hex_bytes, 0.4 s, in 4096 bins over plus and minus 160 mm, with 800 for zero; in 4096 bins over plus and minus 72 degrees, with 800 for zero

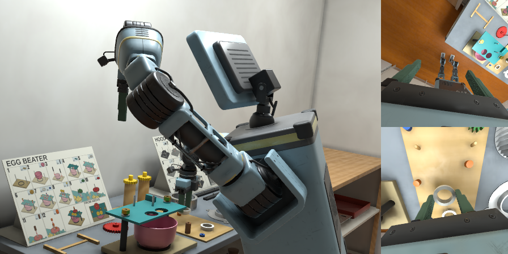R 35 652 2054, -1 100 0, 41 0 91, 52. L -140 212 1436, 0 100 0, 26 0 97, 110. Base. Camera 1544, 1 16 99, 100 -9 0

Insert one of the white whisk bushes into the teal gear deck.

7D25A64488008006E29EF800800800800800800000800800800
